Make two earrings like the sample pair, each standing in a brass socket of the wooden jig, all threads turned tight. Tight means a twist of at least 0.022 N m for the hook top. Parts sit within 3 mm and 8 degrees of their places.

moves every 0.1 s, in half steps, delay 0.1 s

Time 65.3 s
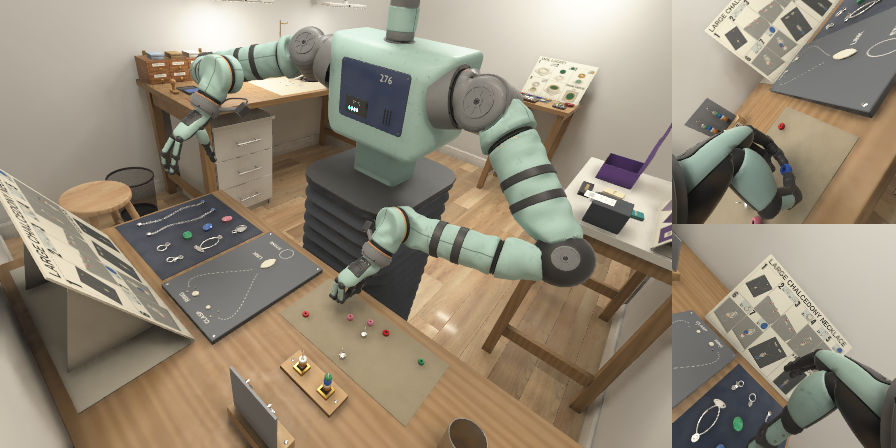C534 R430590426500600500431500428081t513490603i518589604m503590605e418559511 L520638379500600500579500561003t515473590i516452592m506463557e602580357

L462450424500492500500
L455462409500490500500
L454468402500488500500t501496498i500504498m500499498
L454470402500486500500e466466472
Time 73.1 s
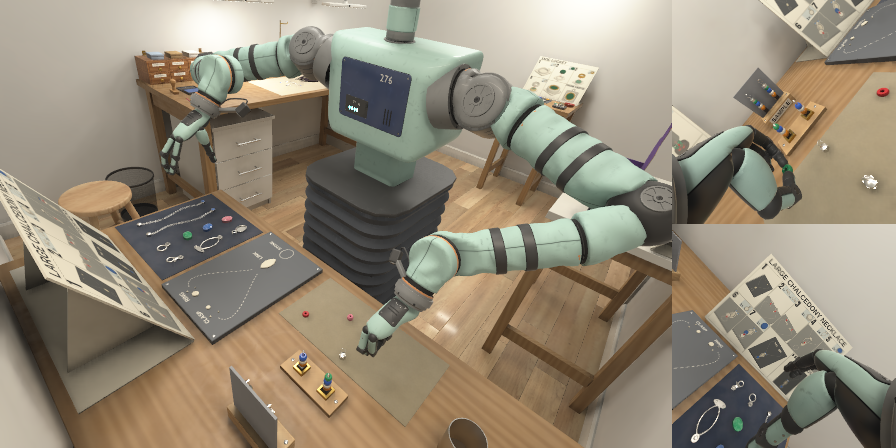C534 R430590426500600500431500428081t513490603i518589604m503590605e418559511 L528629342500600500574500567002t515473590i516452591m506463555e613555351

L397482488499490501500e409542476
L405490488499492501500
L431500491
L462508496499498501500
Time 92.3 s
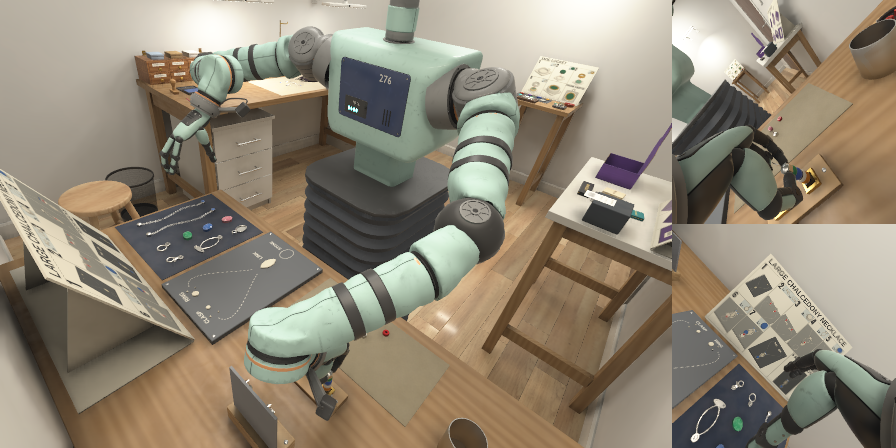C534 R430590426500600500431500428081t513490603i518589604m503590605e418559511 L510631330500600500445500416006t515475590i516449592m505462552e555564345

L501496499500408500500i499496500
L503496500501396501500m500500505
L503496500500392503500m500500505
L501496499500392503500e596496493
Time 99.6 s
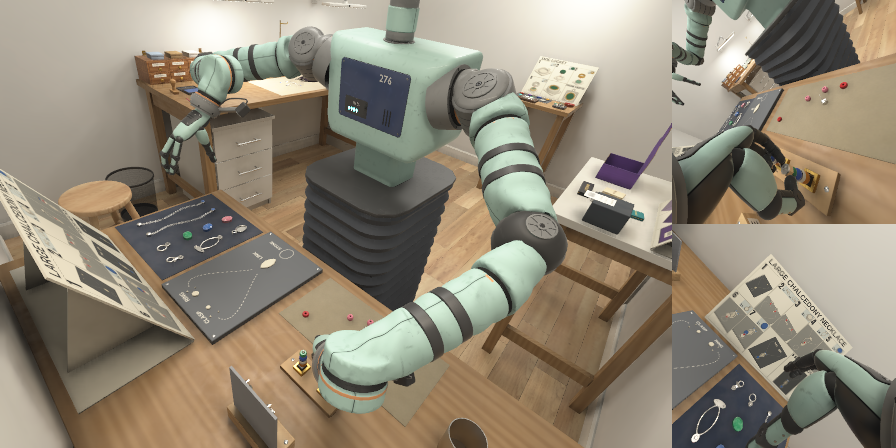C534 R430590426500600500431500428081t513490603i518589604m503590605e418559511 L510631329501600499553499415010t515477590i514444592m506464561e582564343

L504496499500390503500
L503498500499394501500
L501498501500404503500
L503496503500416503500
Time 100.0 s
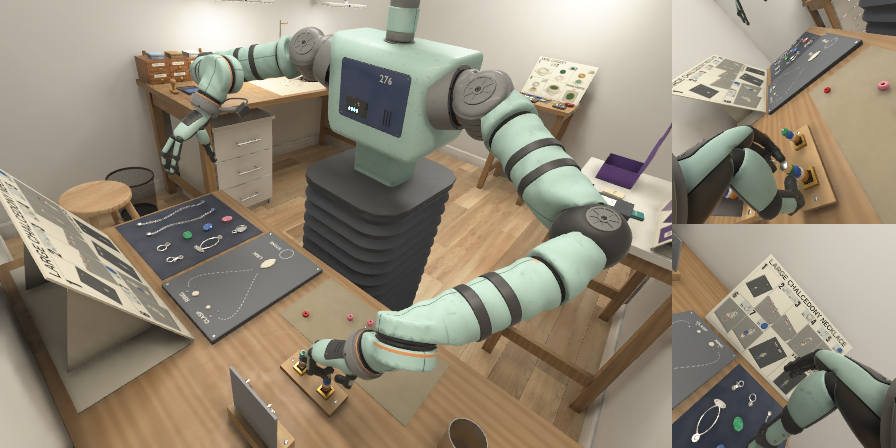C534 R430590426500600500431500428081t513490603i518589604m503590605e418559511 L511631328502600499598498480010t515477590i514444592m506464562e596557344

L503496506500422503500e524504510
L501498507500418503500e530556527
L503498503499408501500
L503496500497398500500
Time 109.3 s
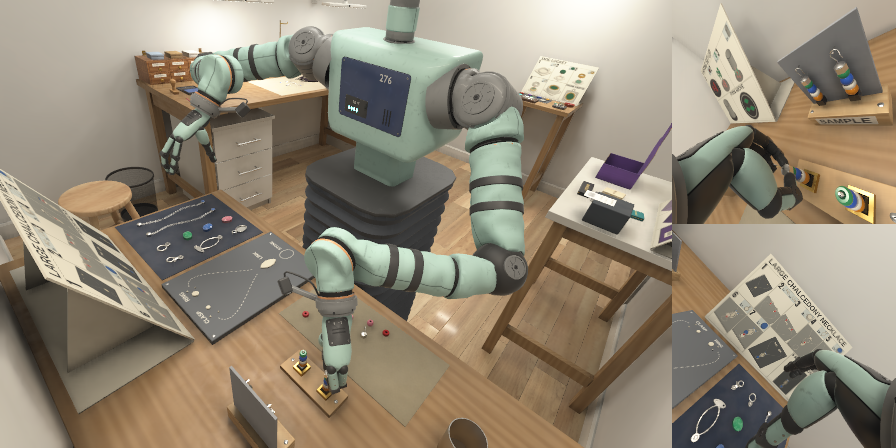C534 R430590426500600500431500428081t513490603i518589604m503590605e418559511 L511631329500600500478500598003t515474591i515451592m506463562e581591360

L501496499500574500500m500500497
L501496499501592501500t501487494i502512493m500500497
L501498501501604501500e569420467
L501496501501610501500i499513493m500500497
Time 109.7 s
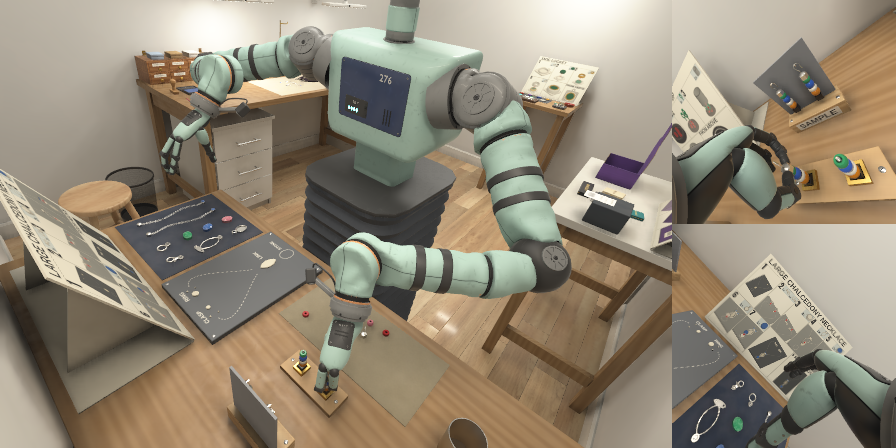C534 R430590426500600500431500428081t513490603i518589604m503590605e418559511 L511631329501600500539500592001t514472589i518452591m506463558e596576352

L499496501503608500500t503488494
L499496501503600503500
L500496500503592503500t503487494m500500498e493426470
L501496499501588501500
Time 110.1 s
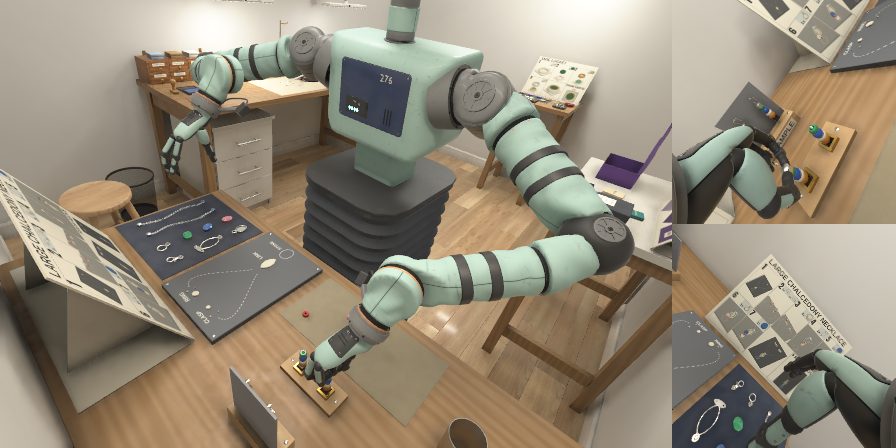C534 R430590426500600500431500428081t513490603i518589604m503590605e418559511 L511631329501600500593499537001t514472590i518454591m506463555e600560346

L500496497501584501500
L499496499501582501500t503487493m500499499
L499494501501592501500
L499494504503604500500
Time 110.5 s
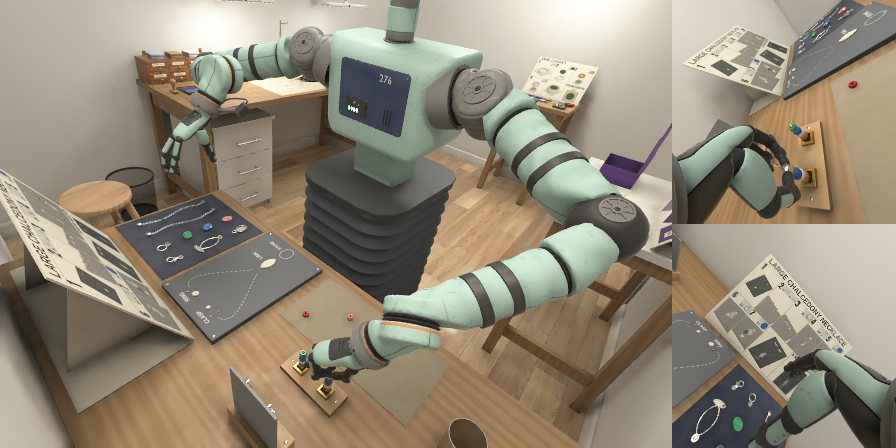C534 R430590426500600500431500428081t513490603i518589604m503590605e418559511 L511631329501600499598499482001t514472590i518454591m506463554e596557344

L497496506503610500500
L497496506503610500500e400516494
L500496506500610500500
L501496504499610499500
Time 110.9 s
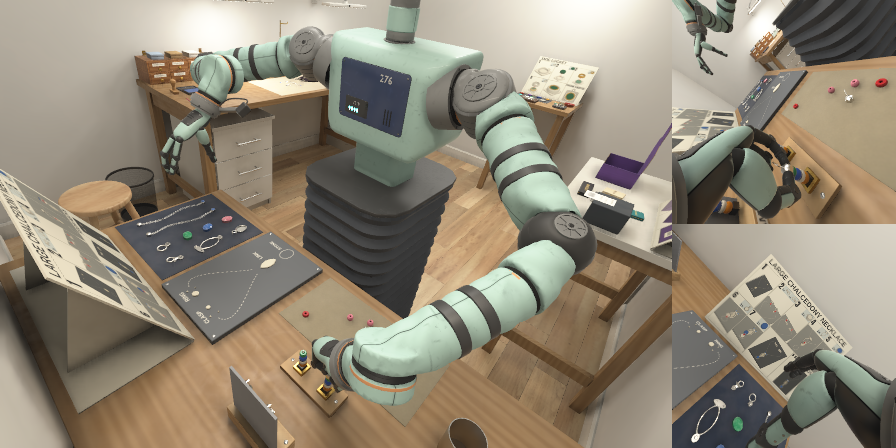C534 R430590426500600500431500428081t513490603i518589604m503590605e418559511 L510631329499600500555501416001t515472590i518453591m506462553e580564343

L501496504499608496500
L501496504497608497500
L501496504497610497500
L503496503497608497500
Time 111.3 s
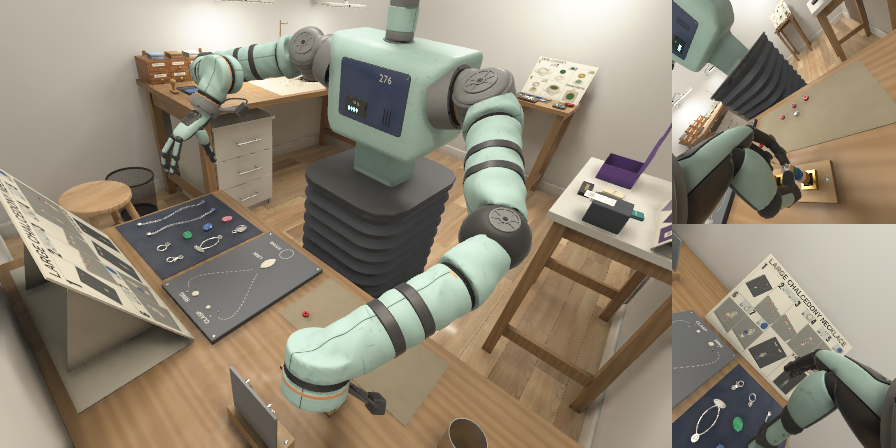C534 R430590426500600500431500428081t513490603i518589604m503590605e418559511 L510631330498600500475500403001t515472590i518453591m506462553e560564344

L504496501497600497500
L504496501497588497500e477496506
L501496501499564499500
L501496501499540499500
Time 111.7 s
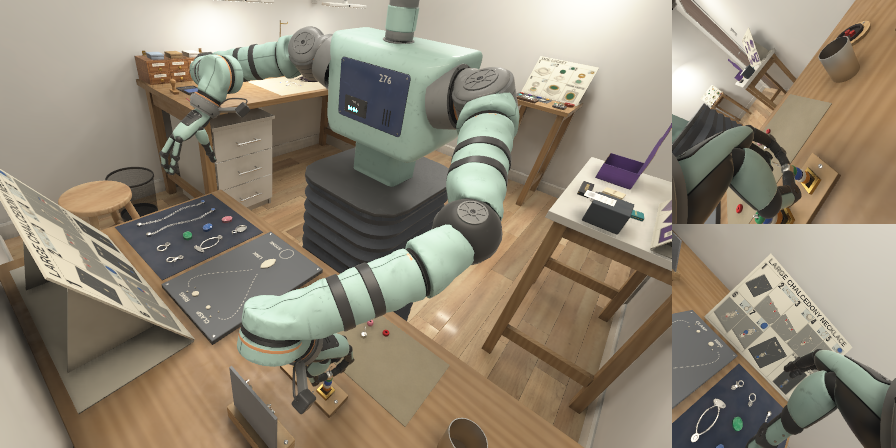C534 R430590426500600500431500428081t513490603i518589604m503590605e418558511 L511631330499600500416499446001t515472590i518453591m506462553e553564346

L503496500499520499500
hold
L501498501t504487493i501512493
hold
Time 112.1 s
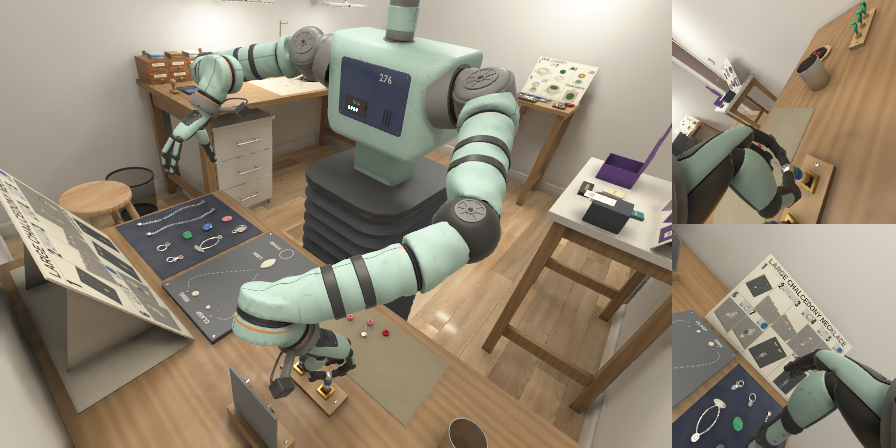C534 R430590426500600500431500428081t513490603i518589604m503590605e418558511 L511631330500600500407500463001t515472590i518453591m506462553e552564347

hold
Li502511494
hold
hold
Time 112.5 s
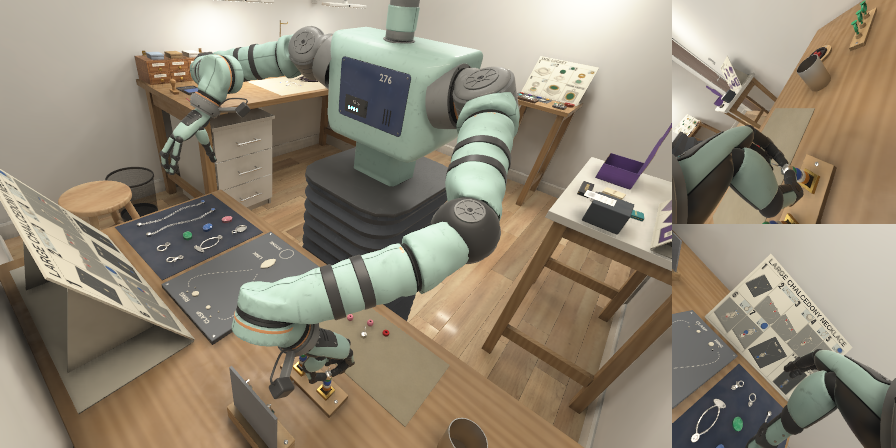C534 R430590426500600500431500428081t513490603i518589604m503590605e418558511 L511631330500600500407500463001t517472590i516454591m506462553e552564347

hold
hold
hold
hold
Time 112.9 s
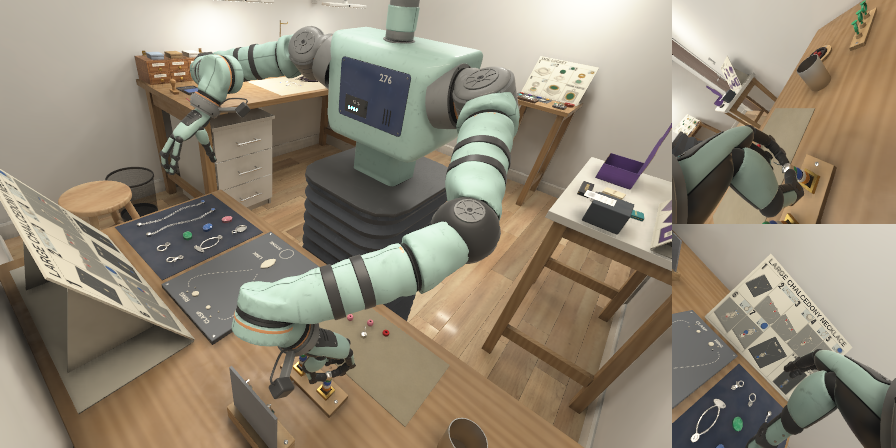C534 R430590426500600500431500428081t513490603i518589604m503590605e418558511 L511631330500600500407500463001t518472590i517454591m506462553e552564347

L501496501500498500500t500492496i500507496
Lt500499500i500501500
Lt500501500i500499500
Lt500502500i500499500
Lt500502499i500498499
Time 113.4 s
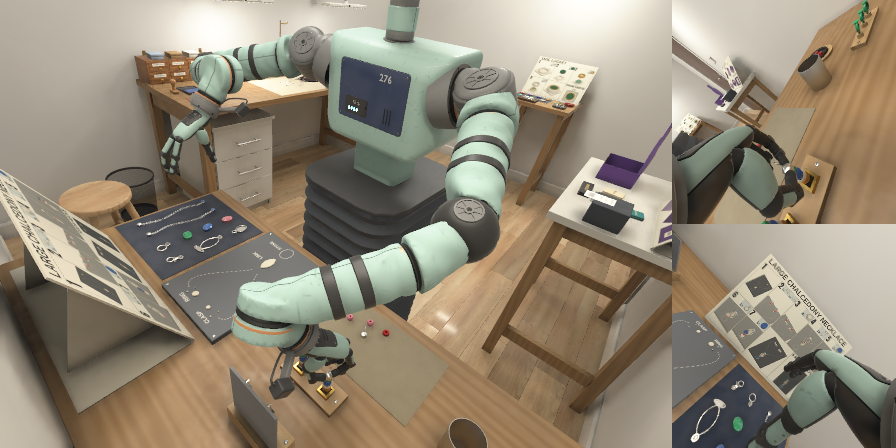C534 R430590426500600500431500428081t513490603i518589604m503590605e418558511 L511631330500600500407500462003t517473591i517452592m506462553e552564347

L504492501t500502499i500498499
L504476501t499508501i499490500m500501503
L503460503500498500500t498506501m500500505
L507452513500476500500t498502500i498493500
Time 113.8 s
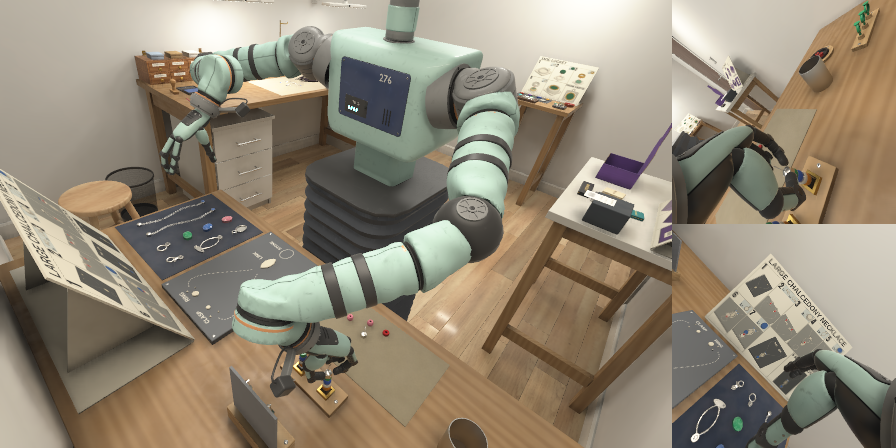C534 R430590426500600500431500428081t513490603i518589604m503590605e418558511 L511629330500600500407500462008t517477590i517449591m506463554e553562346

L514456522500450500500t498499500i498498500m499500505
L519472529501428501500m499501504
L523490537501412501500m500501504
L527500541503406500500
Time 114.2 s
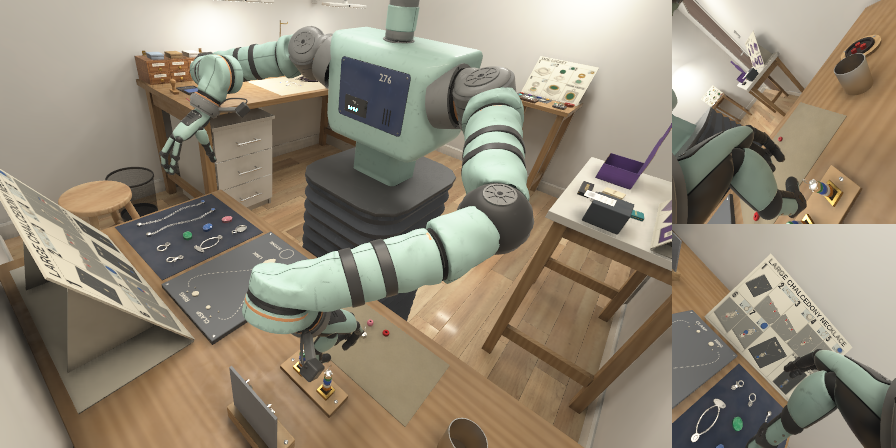C534 R430590426500600500431500428081t513490603i518589604m503590605e418558511 L513621334500600499425499434014t515479591i514442591m505463560e560555342

L529506542503404500500
L524510538501404501500
L520512531501404501500
L519514529501404501500
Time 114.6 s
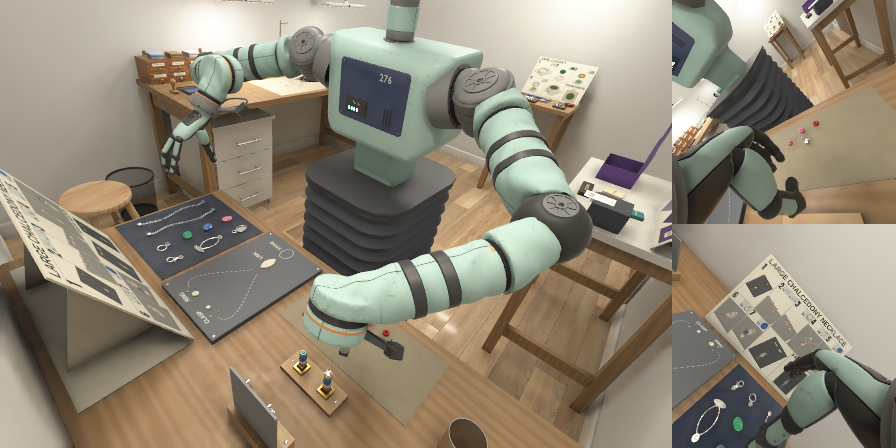C534 R430590426500600500431500427081t513490603i518589604m503590605e418558511 L519622343500600499487499401013t514479591i514442591m506464562e578556341

L519516532501404501500
L520520534501404501500
L523520534500404503500e584480523
L524520535500404503500e574470522
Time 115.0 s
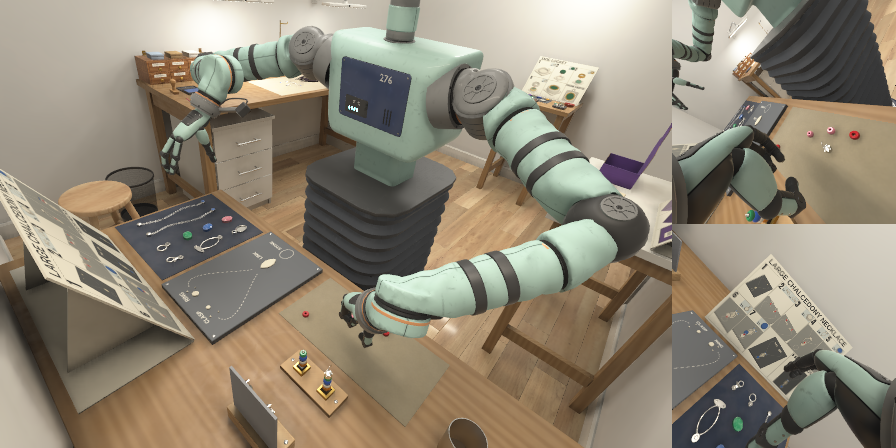C534 R430590426500600500431500427081t513490603i518589604m503590605e418559511 L523627350501600499564499423013t514479591i514442592m506464562e603554345

L523522537499406501500e558472521
L519518535500412503500e548490522
L516514535501422504500e550530535
L513516527501442504500
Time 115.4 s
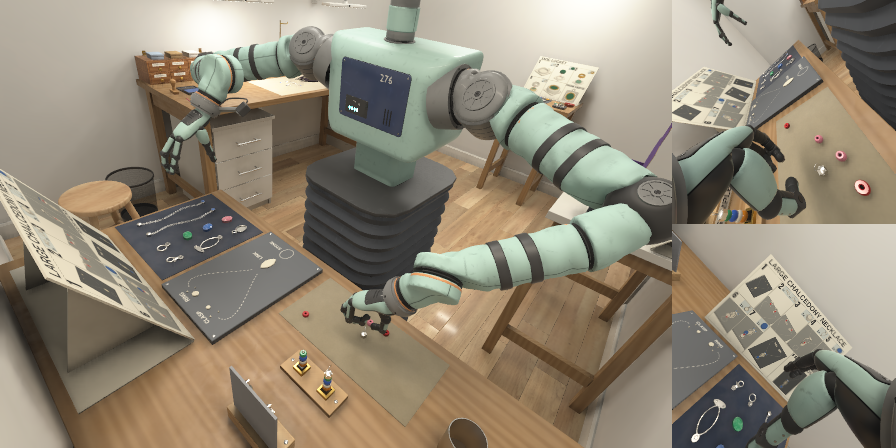C534 R430590426500600500431500427081t513490603i518589604m503590605e418559511 L528632357502600500598498480013t514479591i514442591m506464562e615553351

L507518513499464504500
L504516507499484501500
hold
hold
